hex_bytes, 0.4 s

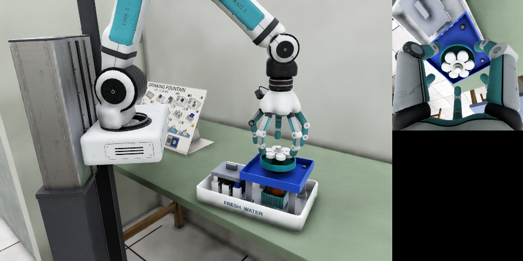R 211 314 748, 1 100 0, 84 -1 -54, 108, tips 0 -61 147, 59 -19 147, 37 51 147, -37 50 147, -59 -19 147. Base. Camera 506, -1 34 94, 100 4 0

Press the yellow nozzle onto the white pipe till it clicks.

B186266D180080080082480089980175C83A80079C77E8008687788008A183C800800800800
